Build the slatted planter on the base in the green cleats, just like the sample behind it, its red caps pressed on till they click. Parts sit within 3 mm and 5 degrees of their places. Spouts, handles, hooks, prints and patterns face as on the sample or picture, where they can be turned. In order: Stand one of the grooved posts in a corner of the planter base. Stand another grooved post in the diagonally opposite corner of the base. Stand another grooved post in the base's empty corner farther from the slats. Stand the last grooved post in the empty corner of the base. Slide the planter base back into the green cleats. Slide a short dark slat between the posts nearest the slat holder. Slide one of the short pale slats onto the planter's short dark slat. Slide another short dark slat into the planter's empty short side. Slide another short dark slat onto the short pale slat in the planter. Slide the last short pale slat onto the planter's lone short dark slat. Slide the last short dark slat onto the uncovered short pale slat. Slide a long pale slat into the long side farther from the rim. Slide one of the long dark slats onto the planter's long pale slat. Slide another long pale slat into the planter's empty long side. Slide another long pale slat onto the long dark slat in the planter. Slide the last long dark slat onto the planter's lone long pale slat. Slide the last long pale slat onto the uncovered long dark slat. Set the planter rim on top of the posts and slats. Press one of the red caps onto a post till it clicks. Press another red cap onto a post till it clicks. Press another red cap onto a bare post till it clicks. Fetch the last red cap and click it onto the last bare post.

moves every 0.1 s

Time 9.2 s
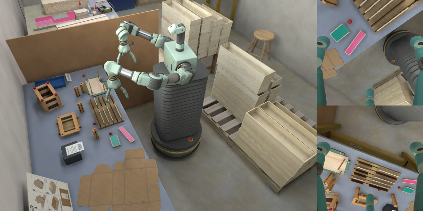C546 R438779644500600500530500405142t500418647i571541647m429541647e440743710 L429784547500600500470500595142t500582647i571459647m429459647e497740533

R501499501 L501499501
B502501503
B509503511
L501499500 B518506522
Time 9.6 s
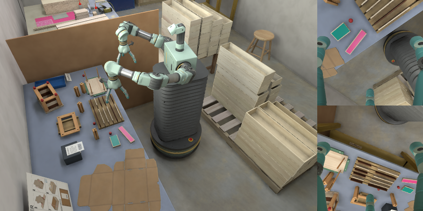C546 R437779642500600500532500405142t500418647i571541647m429541647e439743709 L430783544500600500468500595142t500582647i571459647m429459647e497740532

B528509534
B536512544
B543515553
B548517559
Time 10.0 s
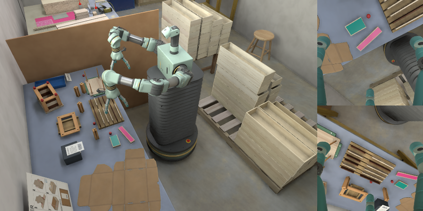C546 R425780617501600500544500410142t500418647i571541647m429541647e421743687 L431784520500600500456500590142t500582647i571459647m429459647e499741518

B551518563
B552518565
B551519564
B549518561
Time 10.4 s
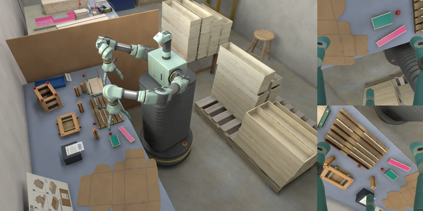C546 R415779582500600500559500419142t500418647i571541647m429541647e400743650 L438784487500600500441500581142t500582647i571459647m429459647e506740497

B545517556
B540514550
B533511541
B524508530
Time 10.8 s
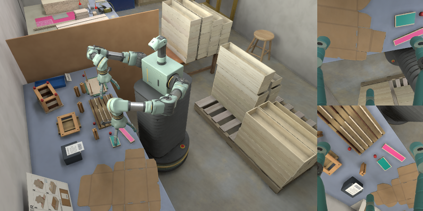C546 R413779554500600501569500427142t500418647i571541647m429541647e387743618 L448784463500600501431499572142t500582647i571459647m429459647e515740482

B515505518
hold
hold
hold
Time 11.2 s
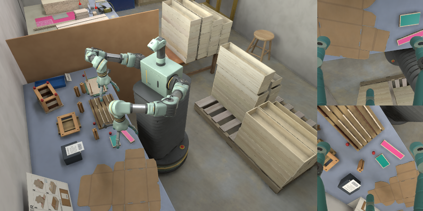C546 R413779550500600500570500429142t500418647i571541647m429541647e385743611 L450783460500600500430500571142t500582647i571459647m429459647e517740478

hold
hold
hold
hold
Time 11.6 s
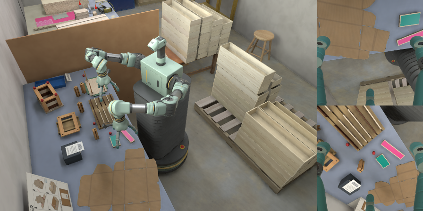C546 R412779550500600500570500429142t500418647i571541647m429541647e385743611 L449784460500600500430500571142t500582647i571459647m429459647e516740478

hold
hold
R498505497500501500500t500506500i495497500m505497500 L510498505500499500500
R494514490500502500500t500512500i490494500m510494500 L521499507500498500500
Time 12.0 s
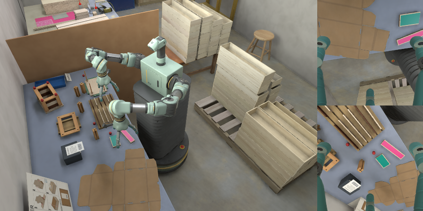C546 R412780550500600500570500429141t500422647i568539647m432539647e385743611 L451783460500600500429500571142t500582647i571459647m429459647e517740478

R488527480500504500500t500511500i490494500m510494500 L537499510500495500500
R484535474500505500500t500509499i491495499m509495499 L550499513500494500500
R481542469500506500500t500506500i491495500m509495500 L559499516500492500500
R479544467499506501500t500505500i490495500m510495500 L564498518500492500500
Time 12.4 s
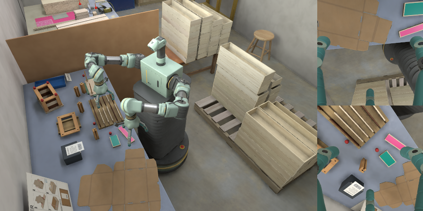C546 R406793541501600501566500425114t500434647i555532647m445532647e384750606 L467784464500600500424500565142t500582647i571459647m429459647e533741474

R479546466499506501500t500506500i491495500m509495500 L565498519501492500500
R478547466499506501500t500507500i496498500m504498500 L564498519501492500500
R478547466499506500500t500508500i497498500m503498500 L563499519501492499500
R477547466499506500500t500500501i495497500m505497500 L561499518500493499500
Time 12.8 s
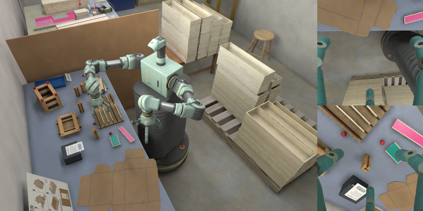C546 R398809529500600500560500420098t500442647i549529647m451529647e385760598 L490784470499600500418500558142t500582647i571459647m429459647e555744473

R478545466499506501500t500511501i479488498m521488498 L555498516500494499500
R479544468499506501500t500502500i500499500m500499500 L546498514500494500500
R481538472500505501500t500506499i497498500m503498500 L533498511
R484532477500504500500t500498499i510506500m490506500 L521499508501497499500
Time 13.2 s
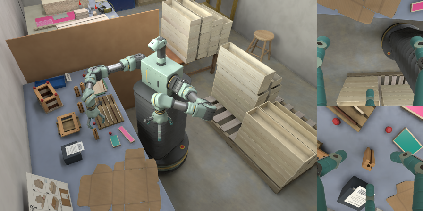C546 R392823519500600500555500416084t500446647i542524647m458524647e388770589 L504784473499600500415499553142t500582647i571459647m429459647e571747476

R488522484499503500500 L510499505
R492515490 L504498503
R496507496499501501500 L501498502500500500500
hold
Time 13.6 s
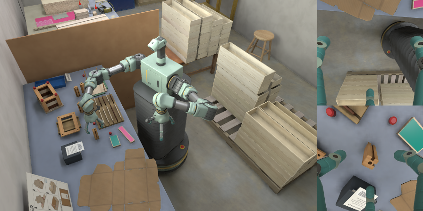C546 R388829514500600500553500415093t500445647i547527646m453527646e391774585 L507784474500600500414500552142t500582647i571459647m429459647e573748476

hold
hold
hold
hold
R500498503 L499497503
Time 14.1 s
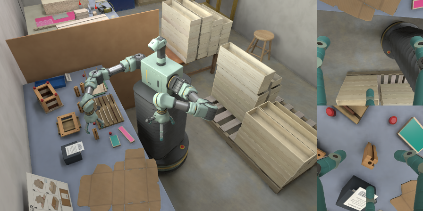C546 R388830513500600500553500415094t500445647i547528646m453528646e391774584 L507784474500600500414500552142t500582647i571459647m429459647e573748476

R500497503
L500497503
hold
hold
hold
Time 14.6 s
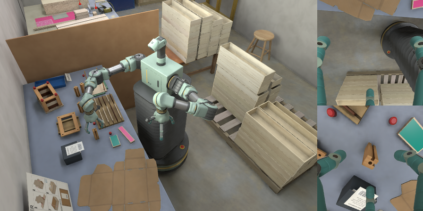C546 R388829514500600500553500415094t500445647i547528646m453528646e391774585 L507783474500600500414500552142t500582647i571459647m429459647e573748476

Rt500519500i484491500m516491500
Rt500521500
Ri485491500m515491500
Ri492495500m508495500
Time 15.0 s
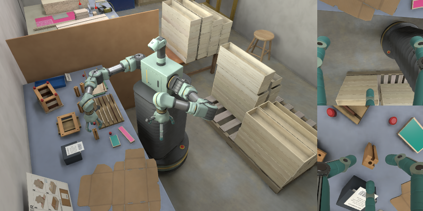C546 R388829514500600500553500415057t500465647i532519647m468519647e391774585 L507783474500600500414500552142t500582647i571459647m429459647e573748476

hold
hold
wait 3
R499504501
R498509500500501500500
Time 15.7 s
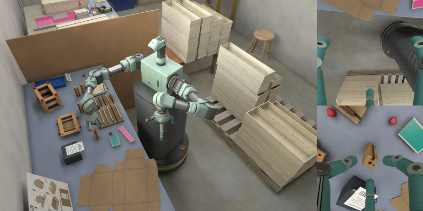C546 R388829514500600500553500415052t500466647i529517647m471517647e391774585 L507783474500600500414500552142t500582647i571459647m429459647e573748476

R498515499
R498518500
R499523501
R500527502
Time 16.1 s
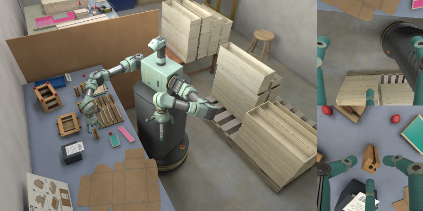C546 R387835513500600500552500415052t500466647i529517647m471517647e391778584 L507783474500600500414500552142t500582647i571459647m429459647e573748476

R500525502
R500518501
R500509501
hold
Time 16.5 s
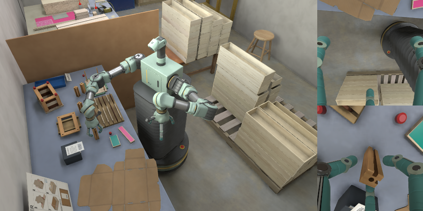C546 R387843513500600500552500415052t500466647i529517647m471517647e392782584 L507783474500600500414500552142t500582647i571459647m429459647e573748476

hold
hold
Rt500510500i491495500m509495500
Rt500517500i489493500m511493500
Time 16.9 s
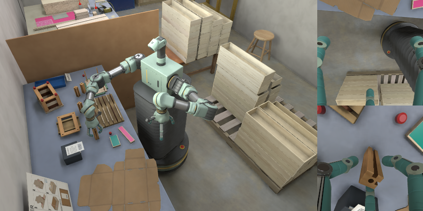C546 R387843513500600500552500415043t500471647i526515647m474515647e392783584 L507783474500600500414500552142t500582647i571459647m429459647e573748476

Ri490494500m510494500
hold
Rt500505499i496498499m504498499
Rt500507498i494496498m506496498
Rt500509497i492495497m508495497
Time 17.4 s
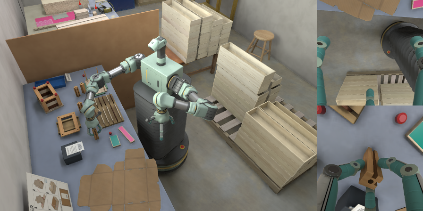C546 R387843513500600500552500415028t500482647i520512647m480512647e392782584 L507783474500600500414500552142t500582647i571459647m429459647e573748476

Rt500510496i490493496m510493496
Rt500510496i488492496m512492496
Rt500510495i487491495m513491495
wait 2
R500489502500499500500
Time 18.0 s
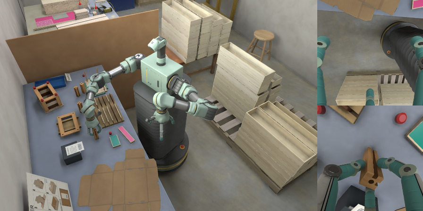C546 R387843513500600500552500415026t500482647i520511648m481511648e392782584 L507783474500600500414500552142t500582647i571459647m429459647e573748476

R499478505500496500500
R495467518500490500500
R491465534500484500500
R486469551500481499500
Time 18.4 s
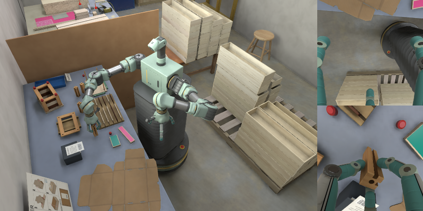C546 R386835518499600500560501420026t500482647i520511648m480511648e388777589 L507783474500600501414500552142t500582647i571459647m429459647e573748476

R483474560500479499500
R481479565500479499500
R482480566500479500500
R482481566500479500500
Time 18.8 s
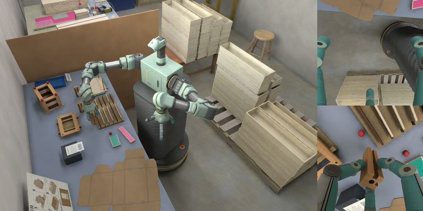C546 R380827539500600500578500437026t500482647i520511648m481511648e379771609 L507783474500600500414500552142t500582647i571459647m429459647e573748476

R482481566500479500500
R482481566500479500500
R482480566501480500500
R482480566501480500500
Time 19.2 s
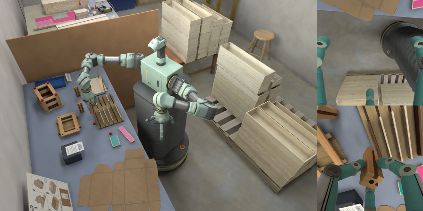C546 R375821561500600499591500458026t500482647i520511648m481511648e376766632 L507783474500600500414500552142t500582647i571459647m429459647e573748476

R481480566501480500500
R482481566500479499500
R482481566500479500500
R482481566500479500500
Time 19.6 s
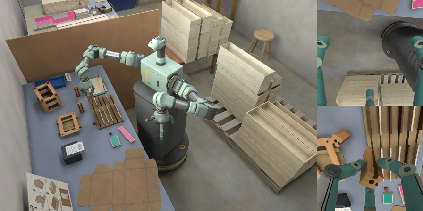C546 R370815581500600499598500478026t500482647i520511648m481511648e378763654 L507783474500600500414500552142t500582647i571459647m429459647e573748476

R482480566501479500500
R482480565501479500500
R482480565501479500500
R482481565500479500500
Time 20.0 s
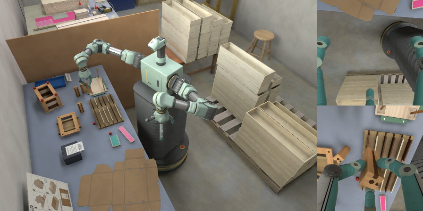C546 R363808606500600499600500506026t500482647i520511648m481511648e384762673 L507783474500600500414500552142t500582647i571459647m429459647e573748476

R482482565500479500500
R484485561500479500500
R486489553501480500500
R490500538501483501500
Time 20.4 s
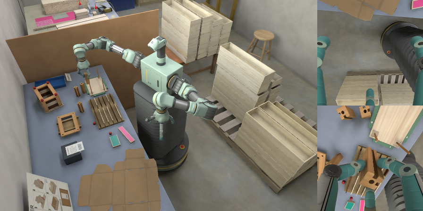C546 R357803628501600499595500530026t500482647i520511648m481511648e391765686 L507783474500600500414500552142t500582647i571459647m429459647e573748476

R494510522501486501500
R498514510
R500512503
R501506501
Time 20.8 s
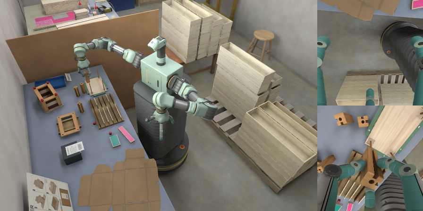C546 R356807634500600500591500541026t500482647i520511648m481511648e393768690 L506783474500600500414500552142t500582647i571459647m429459647e573748476

hold
hold
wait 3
R502499499
hold
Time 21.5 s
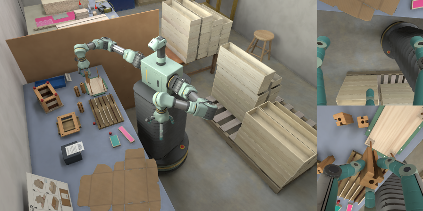C546 R356808634500600500591500541026t500482647i520511648m481511648e394768690 L506783474500600500414500552142t500582647i571459647m429459647e573748476

R502498499500499500500
hold
hold
hold
R502501501501500498500
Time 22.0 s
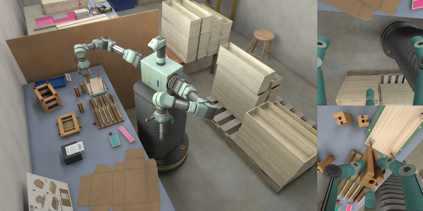C546 R356808633500600500591500542026t500482647i520511648m481511648e393768690 L506783474500600500414500552142t500582647i571459647m429459647e573748476

R502503501502500496500
R502505501502500496500
R501505500
R501505500
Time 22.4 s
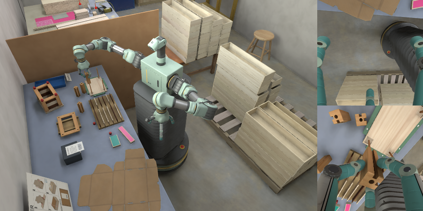C546 R356810633504600502591496542026t500482647i520511648m481511648e393768689 L506783474500600500414500552142t500582647i571459647m429459647e573748476

R502506501
R502512501
R502519501
R501528500
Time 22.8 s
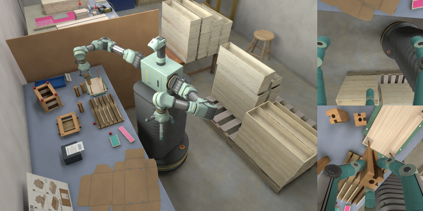C546 R356814633504600502591496542026t500482647i520511648m481511648e393769689 L507783474500600500414500552142t500582647i571459647m429459647e573748476

R501535500
R501540500
R501541501
R501540501
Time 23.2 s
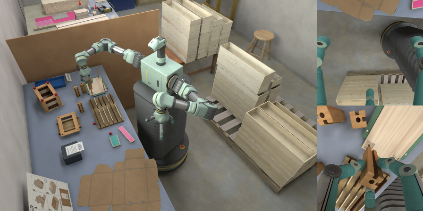C546 R356827633504600502591495542026t500482647i520511648m481511648e394772690 L506783474500600500414500552142t500582647i571459647m429459647e573748476

R501536501
R501529500
R501521500
R501513500
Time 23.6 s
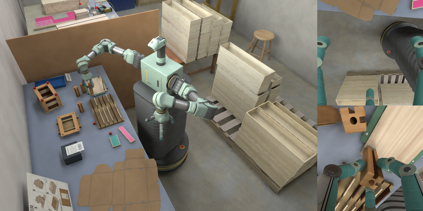C546 R356838633504600502591496542026t500482647i520511648m481511648e394774690 L506783474500600500414500552142t500582647i571459647m429459647e573748476

R501508501
R501503501
R501501501
hold
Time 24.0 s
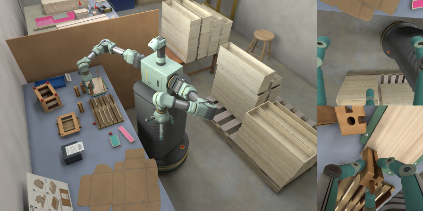C546 R356841633504600502591496542026t500482647i520511648m481511648e394774690 L506783474500600500414500552142t500582647i571459647m429459647e573748476

hold
Rt500489500i509505500m491505500
Rt500487498i511506500m489506500
Rt500490496i510506499m490506499
Rt500486499i509506500m491506500
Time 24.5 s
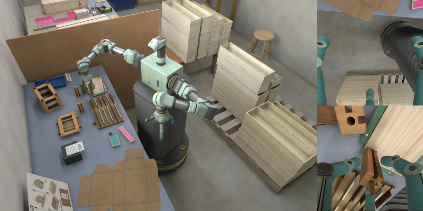C546 R356841633504600502591496542046t500471645i528516648m472516648e394774690 L506783474500600500414500552142t500582647i571459647m429459647e573748476

Rt500493501i502502499m498502499
Rt500496503
Rt500501502
Rt500502501i499499500m501499500
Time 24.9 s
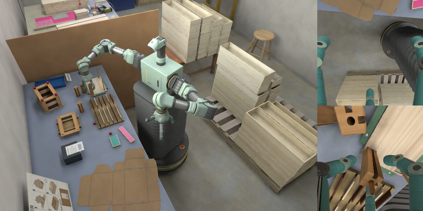C546 R356841633504600502591496542054t500465647i530518647m470518647e394774690 L506783474500600500414500552142t500582647i571459647m429459647e573748476

hold
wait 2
R501488500
R501475500500499500500
R501458499500496500500
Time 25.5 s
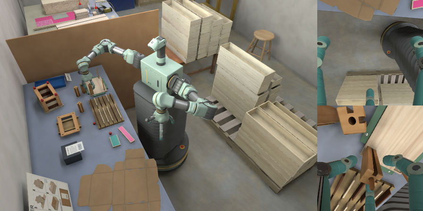C546 R356838633504600502591496542052t500466647i530517647m470517647e394774691 L506783474500600500414500552142t500582647i571459647m429459647e573748476

R501449496500492500500
R499452485500486501500
R496464471499481501500e485480474
R493483455499477501500e479479463
